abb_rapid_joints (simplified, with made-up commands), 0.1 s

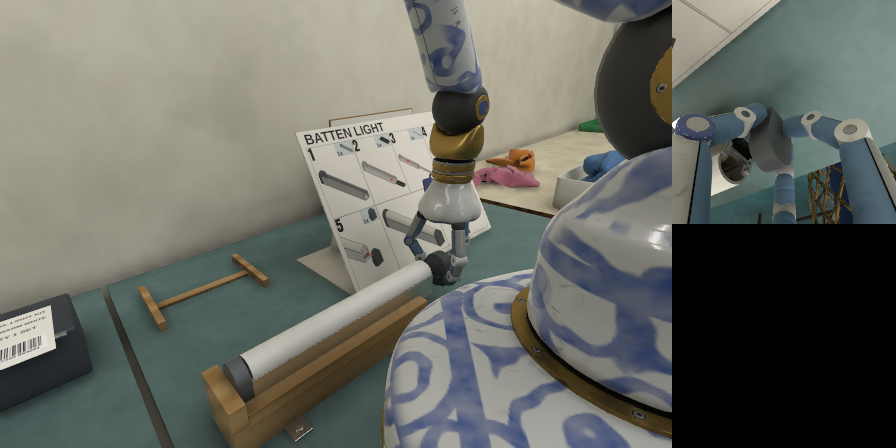R joints 37 40 -41 134 65 31 61, 159 -302 53, 4 3 -100, -97 22 -3, 24, tips 0 -26 146, 6 4 139, -23 14 147. Torso joints 583. Base. Camera 218 228 351, 19 -90 -38, -98 -19 -5
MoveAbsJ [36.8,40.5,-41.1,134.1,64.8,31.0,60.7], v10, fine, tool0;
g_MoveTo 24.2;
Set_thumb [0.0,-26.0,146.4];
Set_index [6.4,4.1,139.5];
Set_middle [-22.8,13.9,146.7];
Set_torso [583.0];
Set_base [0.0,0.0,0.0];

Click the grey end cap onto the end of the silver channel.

MoveAbsJ [36.3,40.1,-41.1,134.5,64.9,30.7,61.0], v20, fine, tool0;
g_MoveTo 9.9;
Set_thumb [0.0,-12.0,140.4];
Set_index [8.4,4.1,139.5];
Set_middle [-9.2,-4.6,137.7];
